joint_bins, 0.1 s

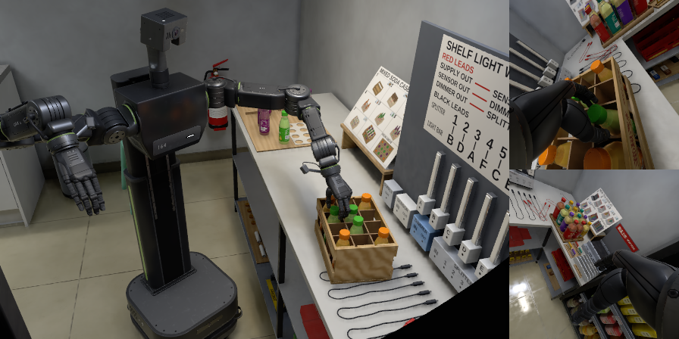R joints 154 71 -127 88 99 -79 14, 499 -443 1251, 0 0 -100, 100 -1 0, 81, tips 13 -10 103, 18 89 104, 3 90 105, -11 90 102, -24 88 86. L joints 89 45 -99 79 71 -47 33, 657 240 962, 0 0 -100, -98 18 0, 50, tips 12 -8 104, 20 -70 105, 5 -70 105, -8 -34 53, -18 -33 47. Torso joints 740. Base. Camera 1337 -680 1806, -65 55 -52, 65 76 -1

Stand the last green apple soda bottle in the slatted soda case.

128 128 128 128 128 128 128 255 128 128 128 128 128 128 128 128 128 128 128 128 128 128 128 128 128 128 128 128 128 128 157 128 128 128 128 128 128 128 128 128 128 128 128 128 128 128 128 128 128 128
